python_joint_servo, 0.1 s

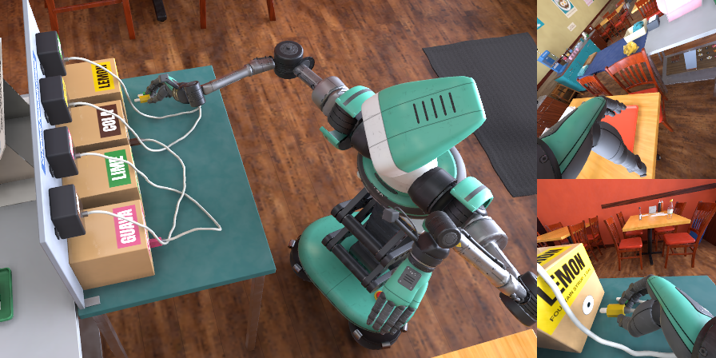R joints 132 101 -114 94 -150 78 -39, 463 -747 58, 58 -41 -71, -56 -83 2, 15, tips 15 31 124, 25 62 125, 6 60 127, -10 43 56, -22 42 51. L joints 145 62 -78 107 88 -108 55, 488 269 320, 0 0 -100, -97 -24 0, 96, tips 15 12 123, 21 -106 124, 4 -106 125, -13 -107 122, -28 -104 102. Torso joints 113. Base. Camera 1030 405 1457, -40 -39 -83, -77 64 6
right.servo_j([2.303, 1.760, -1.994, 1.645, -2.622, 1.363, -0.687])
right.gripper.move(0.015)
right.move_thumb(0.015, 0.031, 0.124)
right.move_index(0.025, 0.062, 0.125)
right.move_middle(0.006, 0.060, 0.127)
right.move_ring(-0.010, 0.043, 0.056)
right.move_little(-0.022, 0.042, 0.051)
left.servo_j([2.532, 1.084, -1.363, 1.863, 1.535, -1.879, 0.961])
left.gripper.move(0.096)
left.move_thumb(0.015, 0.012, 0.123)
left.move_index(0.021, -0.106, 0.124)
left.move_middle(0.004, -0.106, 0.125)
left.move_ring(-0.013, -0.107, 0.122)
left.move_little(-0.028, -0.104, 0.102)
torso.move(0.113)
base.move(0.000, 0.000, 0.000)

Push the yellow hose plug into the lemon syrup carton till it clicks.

right.servo_j([2.301, 1.721, -1.993, 1.585, -2.588, 1.368, -0.697])
right.gripper.move(0.000)
right.move_thumb(0.017, 0.052, 0.117)
right.move_index(0.023, 0.052, 0.122)
right.move_middle(0.006, 0.049, 0.121)
right.move_little(-0.021, 0.042, 0.051)
